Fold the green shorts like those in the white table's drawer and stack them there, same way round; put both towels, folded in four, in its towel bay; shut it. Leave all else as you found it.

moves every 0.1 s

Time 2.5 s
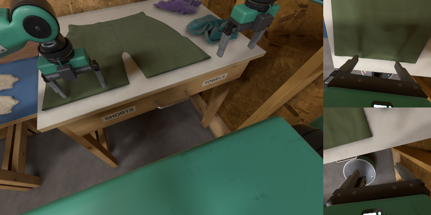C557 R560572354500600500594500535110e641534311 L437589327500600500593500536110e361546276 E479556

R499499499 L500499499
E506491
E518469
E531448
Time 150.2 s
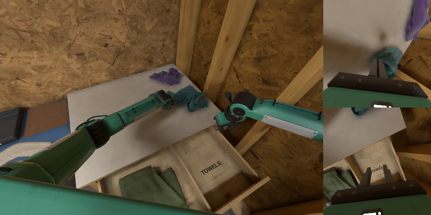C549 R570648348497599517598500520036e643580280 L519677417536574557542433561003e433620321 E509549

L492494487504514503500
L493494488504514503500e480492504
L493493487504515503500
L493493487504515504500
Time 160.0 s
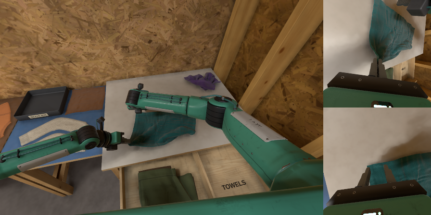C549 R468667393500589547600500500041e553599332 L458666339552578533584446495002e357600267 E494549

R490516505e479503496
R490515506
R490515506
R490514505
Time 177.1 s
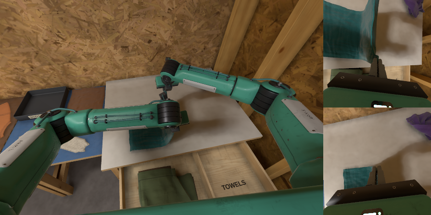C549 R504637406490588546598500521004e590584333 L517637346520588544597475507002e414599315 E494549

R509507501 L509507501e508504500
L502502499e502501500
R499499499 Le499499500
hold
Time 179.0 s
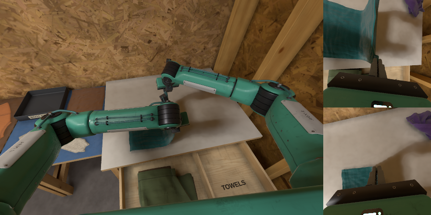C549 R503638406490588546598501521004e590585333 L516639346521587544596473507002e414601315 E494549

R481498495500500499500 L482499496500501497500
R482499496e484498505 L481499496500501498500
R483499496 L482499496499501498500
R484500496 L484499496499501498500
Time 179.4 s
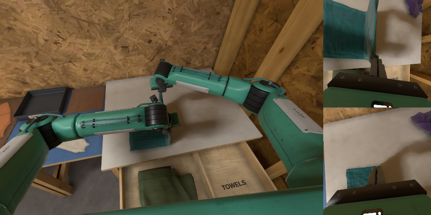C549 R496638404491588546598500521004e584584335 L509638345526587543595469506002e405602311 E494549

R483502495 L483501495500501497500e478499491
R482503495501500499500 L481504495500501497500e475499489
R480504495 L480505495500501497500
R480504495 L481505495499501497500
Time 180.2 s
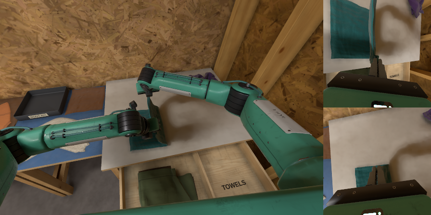C549 R479643401492588546598498520004e569587336 L492643341535584541592460503002e384603299 E494549

R483507496e479501501 L483508495500501496500e479498484
R485510496e481502500 L485511496499501496500
R486511496501500500500 L486512497499501496500
R486512496 L486512497500501496500
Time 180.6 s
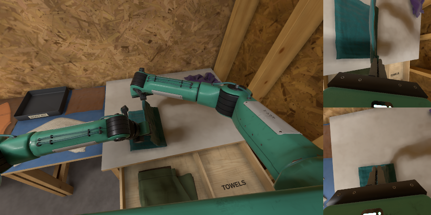C549 R472648400493588547598497520004e561589336 L485648340541582540589455502002e375602291 E494549

R486512497 L486512496500502496500
R485511496500500500500 L486511496500502496500
R486511496500501499500 L485511496499501496500
R486512496 L486512497499501496500
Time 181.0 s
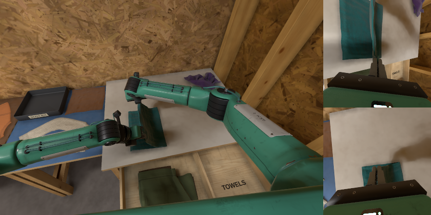C549 R465653399494588546598496519004e554592335 L478654339547580538586449500002e368602283 E494549

R488514497 L488514497500502496500
R490516497 L490517497500502496500
R490517497501500500500 L490518497500501497500
R491517497501500499500 L491518497500501497500
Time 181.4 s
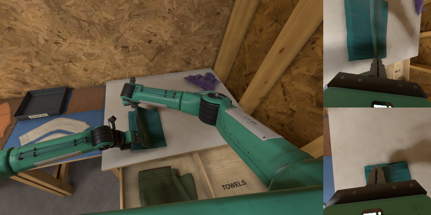C549 R460661398495588547598496518004e547595332 L473661338552577537583445498002e364603277 E494549

R490518497e480505494 L490517498500501496500
R491516497 L491516497499501496500
R495508498 L494510498
hold
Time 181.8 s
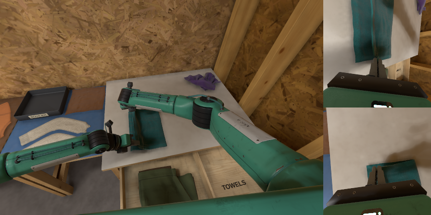C549 R456667397495588547598495519004e541597330 L470667338555575536581442498002e362603273 E494549

R502499499
hold
hold
hold
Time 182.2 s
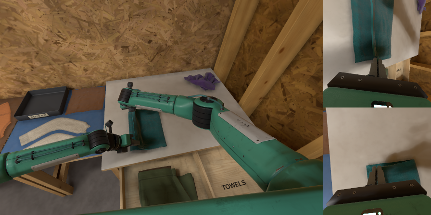C549 R456667397495588547598495519004e541598330 L470667338555575536581442498002e362603273 E494549

L502499498
R502498499 L503499498
hold
R502499499
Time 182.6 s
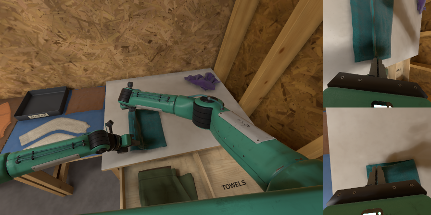C549 R457667397495588547598495519004e541597330 L470667337555575536581442498002e362603273 E494549

hold
R501499499 L501499499
hold
R500500499 L500500499
R498503500 L497504498500500499500
R496507500 L494508498500501498500
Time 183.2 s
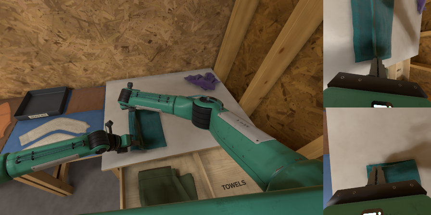C549 R456668397495588547598495519004e540598330 L469668337555575536581441498002e361603272 E494549

R495509500 L493509498500501498500e496495499
R495509500 L493509498500501498500
R496508501500500499500 L493509498500501498500
R496508501 L494508498
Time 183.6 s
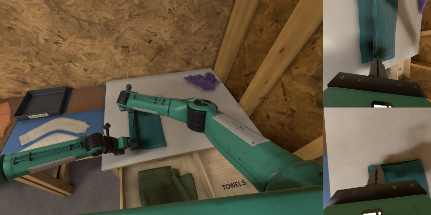C549 R454672398496588547598495518004e534599327 L466673337558573535579439496002e360602271 E494549

R496507500501500500500 L496507497500500499500
R497506499 L497507497
R498506500 L498507498
R499506500 L498506498
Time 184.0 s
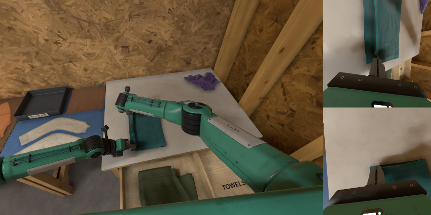C549 R452676399496588547598495518004e530601325 L463676337559573535579438496002e359602270 E494549

R498506499 L498505497
R498505499 L498505497
R500503500
R501500500
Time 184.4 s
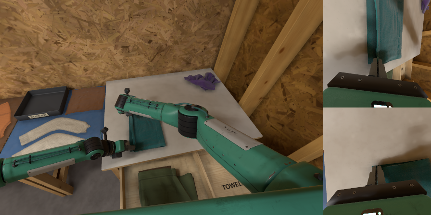C549 R451679399496588547598494518004e528601324 L462678336559573535578438496003e359602269 E494549

hold
hold
R500498499500500500529 L500498499500500500524
R498497499 L499497498
R497497498 L498497498
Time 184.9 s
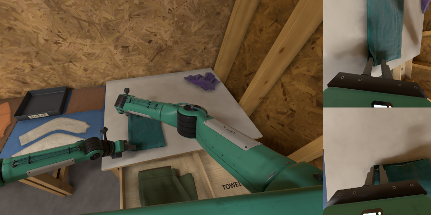C549 R450679399496588547598494518025e526601323 L462678336559573535578438497026e359602268 E494549

R498497498 L498497499
hold
R501498499 L501498499
hold
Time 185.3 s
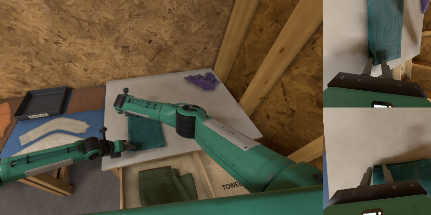C549 R449678398496588547598494518033e526601323 L461677336559573535578438497026e358601268 E494549

hold
hold
hold
R502498498
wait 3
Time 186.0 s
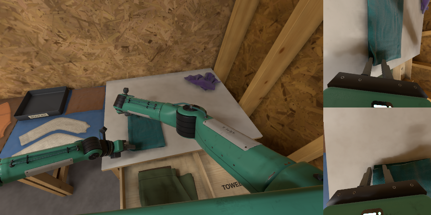C549 R449678398496588547598494518033e526601323 L461677336559573535578438497026e358601268 E494549

R499491498 L496494497
R496484497 L491490494
R495481496 L489488493
R495482495 L488488493
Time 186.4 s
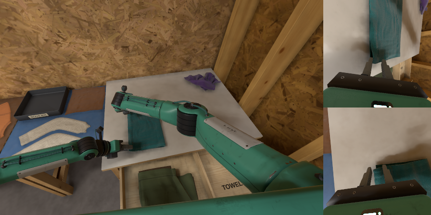C549 R447673398496588547598494518033e527599325 L457674334559573535578438497026e355598266 E494549

R495482496e497490504 L489488493
R498483496 L490488493500501501500
R512485493499498500500 L491489493500503504500
R529489489498495500500 L493490493501504506500
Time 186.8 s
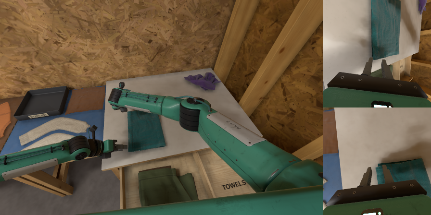C549 R448666396496588547598494519033e532596328 L453669332558574534580440495026e352592263 E494549

R538490487498494500500 L495489493502504507500
R538490487499494501500 L495489493502505507500e496488501
R537490487499494500500 L494489493502505507500e496487502
R536491487498494500500 L493490492501505507500
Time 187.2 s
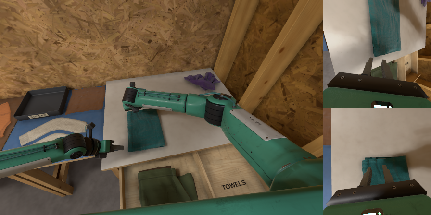C549 R463662390491589544596495528033e554596333 L449664329552579533585449488026e349587262 E494549

R536491487497494500500e541494504 L493490492501504507500
R537491487498494500500 L494490493502504507500
R537491487498494500500 L494490493502505507500
R537491486498494499500 L494490492501505507500
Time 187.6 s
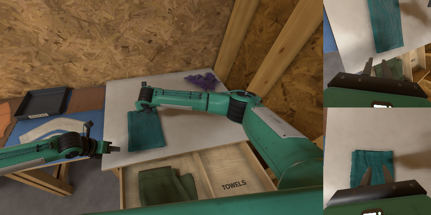C549 R479658385487590541593496537033e574594333 L446660326546583531589459480026e347583261 E494549

R536490487498494499500 L493489493501505508500
R536491487498494500500e538491495 L493489493502505508500
R536491487498494500500e538490493 L493489493502504507500
R536490487498494500500e537491491 L494490493501504507500
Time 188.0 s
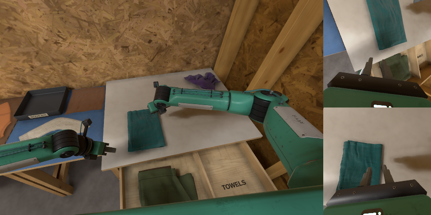C549 R495654379484591537589496546033e592591331 L442656323538587530591469473026e346580260 E494549

R536490487498495500500e537491489 L494490493501505507500
R536491487498495500500e535490488 L494489494502505507500
R536491487498494500500 L493489493502505507500
R536491487498494500500 L493489493502504507500
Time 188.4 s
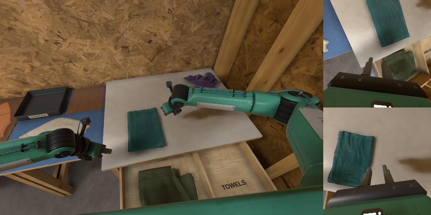C549 R510650374481592533584498554033e608587325 L439652320531591529592480466026e345577259 E494549

R536491487498494499500 L493489493501504507500
R536491487498494499500 L493489493501505507500
R536490487498494500500 L493490494502505507500
R535490487498494500500 L493490494502504507500
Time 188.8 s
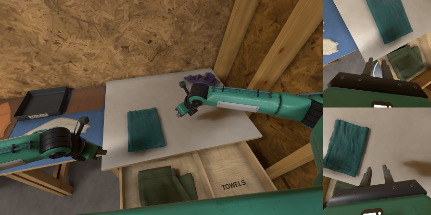C549 R526646369479593529579499562033e623582317 L435647318523593530591491459026e344574258 E494549

R536491487498494500500 L493489493501504507500
R533491488498495500500e526485480 L493490493501505507500
R520494492499497500500 L496494496501503504500
hold
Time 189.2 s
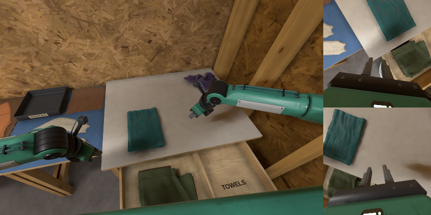C549 R539643365477594525574500567033e634576309 L432643316516594530589500454026e343572257 E494549

hold
hold
hold
R501499498
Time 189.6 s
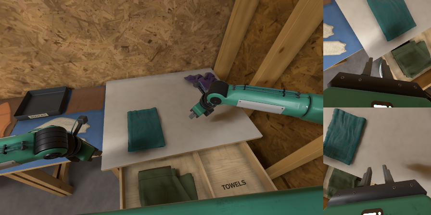C549 R539643364477594525574500567033e634576308 L432643316516594530589499454026e343572257 E494549

R496501499500497499529 L504501504500503501535
R486505501499490498500 L508505514500508501500
R478508504499486497500 L511508522499512501500
R477508505499485497500 L511508524499512501500
